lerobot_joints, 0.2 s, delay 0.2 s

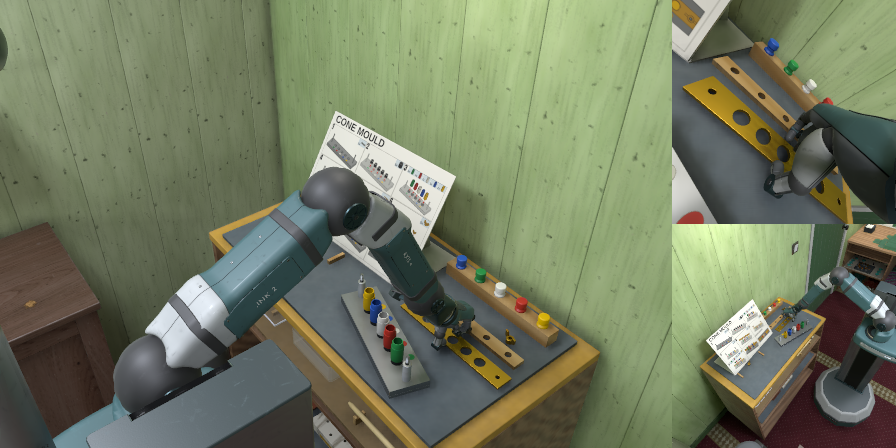R joints 90 56 96 -9 0, 73 -614 878, 0 0 -100, 0 -100 0, 22, tips 17 21 107, 17 71 108, 6 44 69. Torso joints 740. Base. Camera -557 148 1918, 64 -47 -60, -60 -80 -1
{"j1.pos": 90.2, "j2.pos": 55.9, "j3.pos": 96.3, "j4.pos": -9.1, "j5.pos": 0.0, "grip.pos": 23, "thumb_x.pos": 16.8, "thumb_y.pos": 20.9, "thumb_z.pos": 107.0, "index_x.pos": 17.1, "index_y.pos": 71.3, "index_z.pos": 107.9, "middle_x.pos": 6.1, "middle_y.pos": 43.8, "middle_z.pos": 68.7, "t1.pos": 740.3, "forward.pos": 0.0, "left.pos": 0.0, "turn_left.pos": 0.0}

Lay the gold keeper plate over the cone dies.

{"j1.pos": 90.2, "j2.pos": 52.4, "j3.pos": 97.8, "j4.pos": -7.2, "j5.pos": 0.0, "grip.pos": 7, "thumb_x.pos": 17.1, "thumb_y.pos": 32.8, "thumb_z.pos": 103.1, "index_x.pos": 18.6, "index_y.pos": 58.7, "index_z.pos": 103.0, "middle_x.pos": 6.1, "middle_y.pos": 43.7, "middle_z.pos": 67.6, "t1.pos": 740.5, "forward.pos": 0.0, "left.pos": 0.0, "turn_left.pos": 0.0}
